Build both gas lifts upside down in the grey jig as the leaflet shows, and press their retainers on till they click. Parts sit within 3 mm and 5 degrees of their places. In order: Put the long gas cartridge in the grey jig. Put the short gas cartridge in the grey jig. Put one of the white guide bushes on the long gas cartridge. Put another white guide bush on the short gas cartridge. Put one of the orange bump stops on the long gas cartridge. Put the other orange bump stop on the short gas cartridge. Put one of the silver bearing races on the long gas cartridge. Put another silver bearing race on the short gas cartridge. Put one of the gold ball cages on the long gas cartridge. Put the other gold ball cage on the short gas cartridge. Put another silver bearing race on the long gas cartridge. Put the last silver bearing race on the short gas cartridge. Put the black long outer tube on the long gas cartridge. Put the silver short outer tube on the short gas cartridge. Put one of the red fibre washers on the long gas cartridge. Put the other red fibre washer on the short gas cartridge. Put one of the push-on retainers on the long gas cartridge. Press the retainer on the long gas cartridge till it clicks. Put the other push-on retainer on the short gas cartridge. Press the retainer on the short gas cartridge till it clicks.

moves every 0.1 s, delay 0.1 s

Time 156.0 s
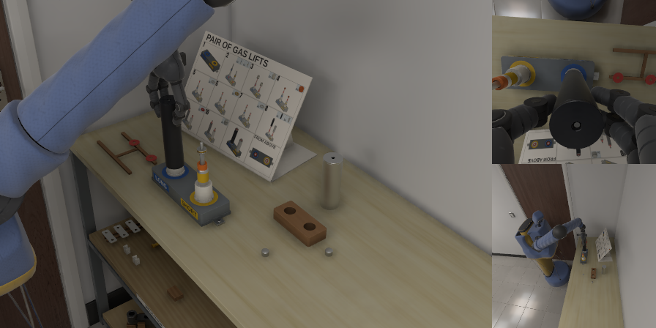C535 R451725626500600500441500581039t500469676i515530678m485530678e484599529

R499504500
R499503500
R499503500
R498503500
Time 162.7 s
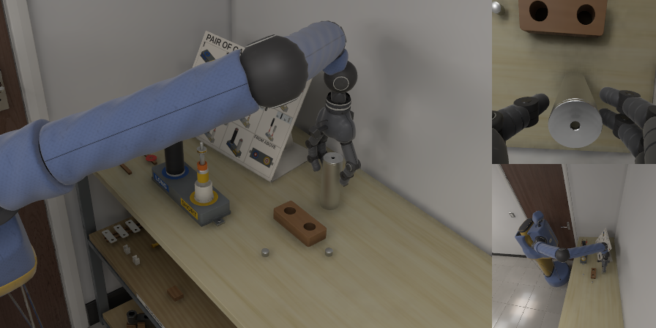C535 R553752602500600500441500581063t500457676i515542678m485542678e508634507

hold
Rt500505500i500495500m500495500
Rt500505500i500495500m500495500
Rt500505500i500495500m500495500
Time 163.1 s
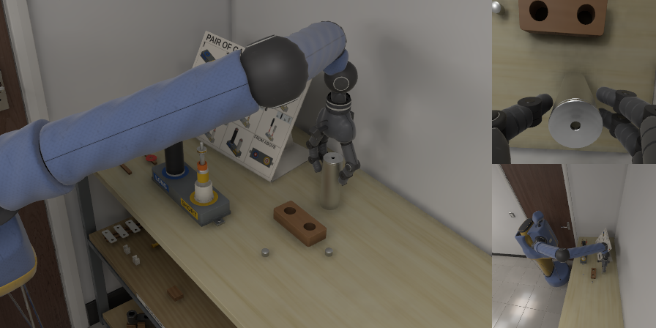C535 R553752602500600500441500581051t500463676i515536678m485536678e508634507

Rt500505500i500495500m500495500
Rt500505500i500495500m500495500
Rt500499500i500495500m500495500
Rt500501500i500499500m500499500
Rt500512497i500492498m500492498
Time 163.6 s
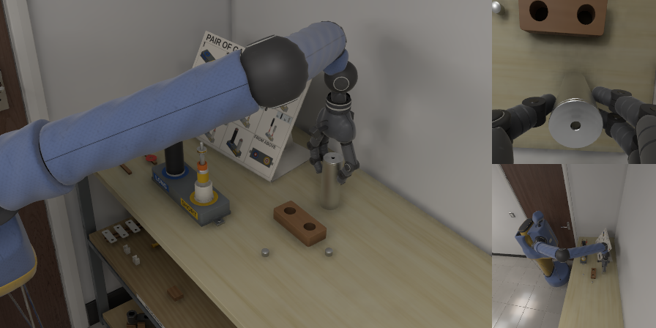C535 R553752602500600500441500581044t500465677i515531678m485531678e508634507

Rt500524492i500485495m500485495
Rt500528489i500479493m500480493
R498498500t500527490m500480494
R498498500i500479494m500479494
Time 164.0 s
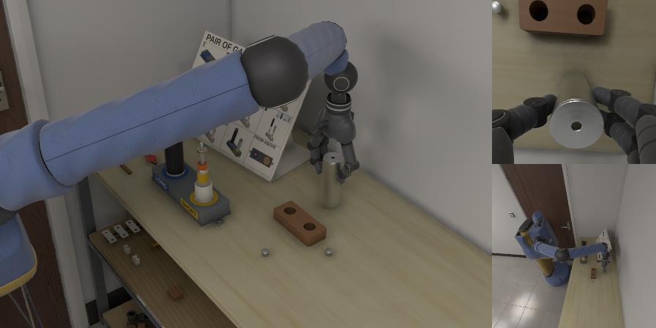C535 R553752602500600500441500581039t500469676i515531678m485530678e508634507

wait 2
R498489500
R496480500
R488469500
R479462499
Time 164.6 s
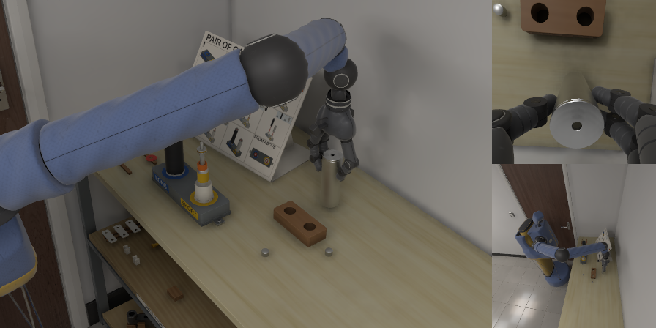C535 R552748602500600500441500581039t500469676i515531678m485530678e507631505

R467458499e491479490
R459459498e490478488
R453461497e490480487
R451464496e491483487
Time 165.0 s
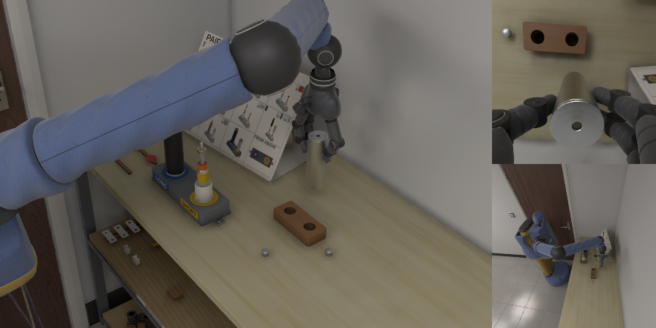C535 R538732601501600501441500581039t500469676i515531678m485530678e502621499

R450466496e491484488
R450465497e486475491
R450466497e481468493
R449465497e482471493
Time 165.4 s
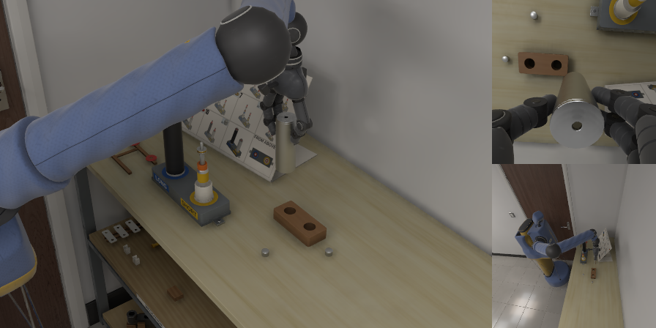C535 R518718600501600501441500581039t500469676i515531678m485530678e496610493

R449466496e486480491
R449467496500500502500e486482492
R449469496e478472494
R448469497e476471495
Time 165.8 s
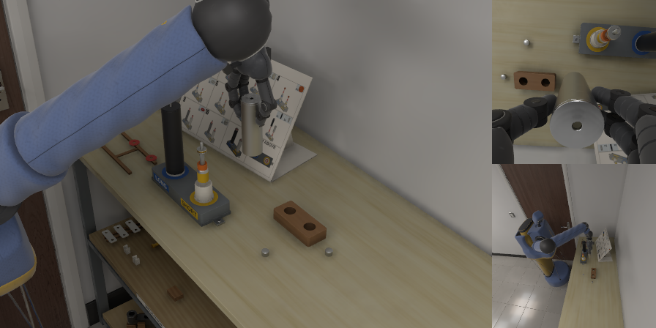C535 R498705598500600501441500581039t500469676i515531678m485530678e488599489

R448471498e482478496
R451477498e489488497
R463488499e495494499
R474500500e500501501
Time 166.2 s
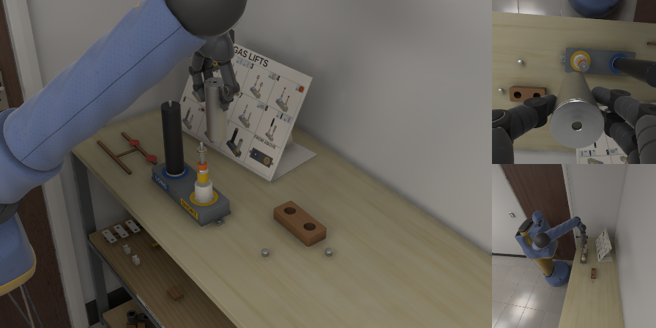C535 R477695597501600501441500581039t500469676i515531678m485530678e482592488

R486516501e507508504
R492530501e513515506
R496539500e518520507
R498544499e519523508
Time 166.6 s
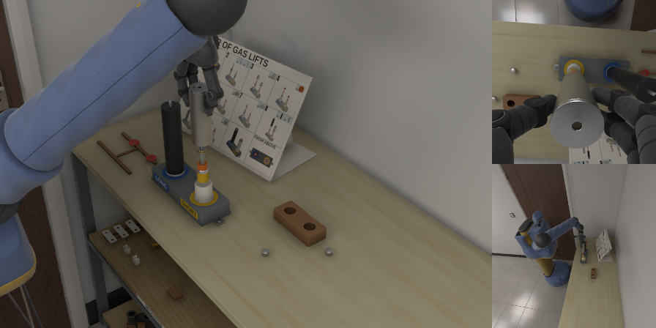C535 R473704597500600500441500581039t500469676i515531678m485530678e486596491

R499545499e519524508
R498544499e518525509
R498536500e520528507
R498527500
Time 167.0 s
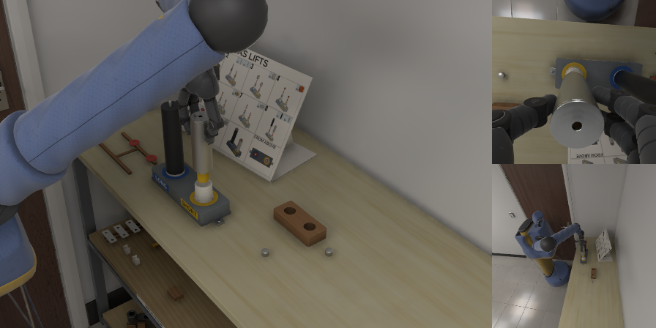C535 R473724597500600500441500581039t500469676i515531678m485530678e493606495

R498514500
R498504500500500500500
hold
hold
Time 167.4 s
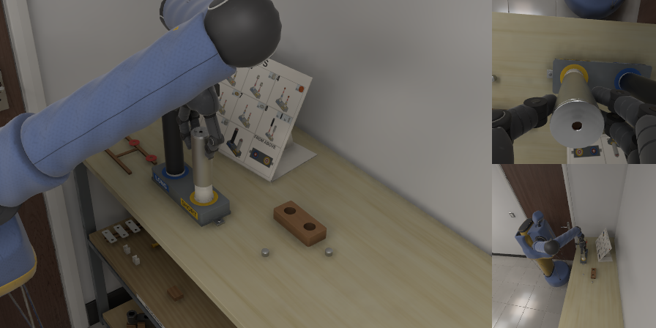C535 R472730597499600500441499581039t500469676i515531678m485530678e495609496

hold
R499498500
R499499500501500500500
R499501500
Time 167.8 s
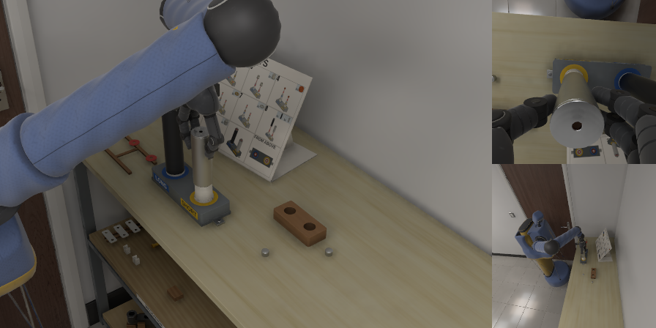C535 R473730597499600501441499581039t500469676i515531678m485530678e496610495

R498503500
R498504500
R498504500
R499503500
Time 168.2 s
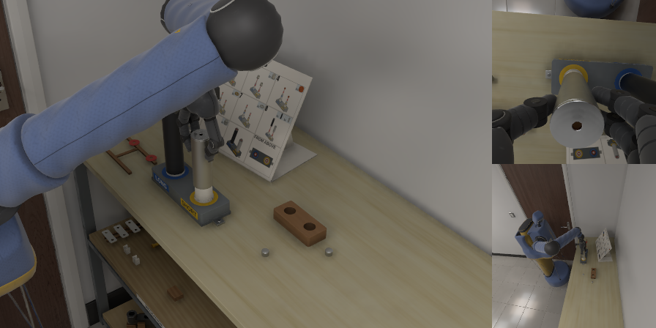C535 R473732597499600501441499581039t500469676i515531678m485530678e497611496

R499503500
R499503500
R498503500
R498503500
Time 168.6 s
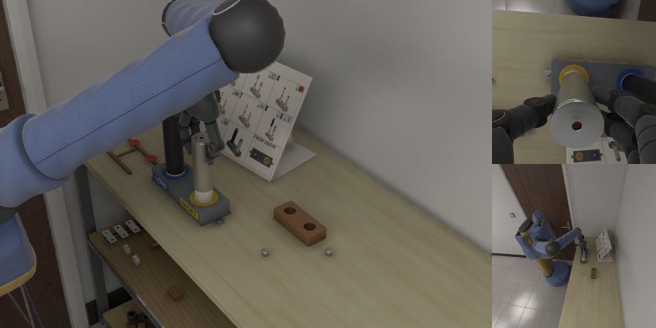C535 R473735597499600501441499581039t500469676i515531678m485530678e497612496

R498502500
hold
R499499500
R499498500
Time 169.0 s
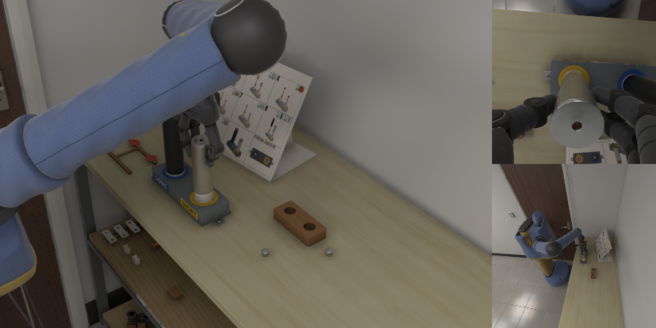C535 R473736597499600501441499581039t500469676i515531678m485530678e498613497

Rt500526491i500478493m500478493
hold
R498498500
R498499500501500500500
R498501499
R499502499
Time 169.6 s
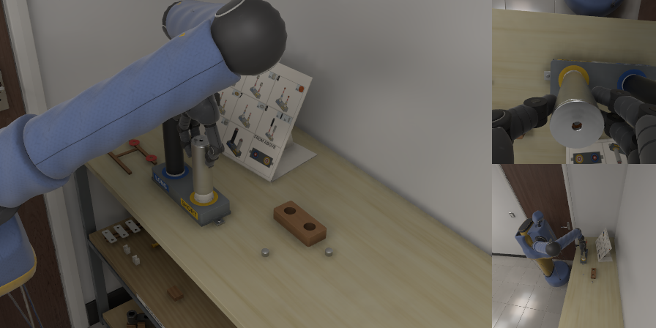C535 R473736597499600502441498581039t500469676i515531678m485530678e498614496

R499504500
R499505501
R498505500
R498505500
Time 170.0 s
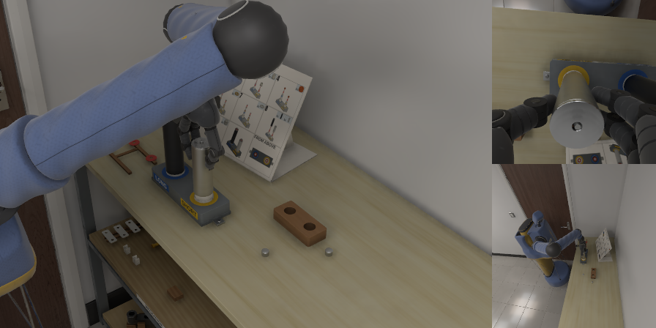C535 R473738597499600502441498581039t500469676i515531678m485530678e499615497

R498505500e501503501
R499505500
hold
hold
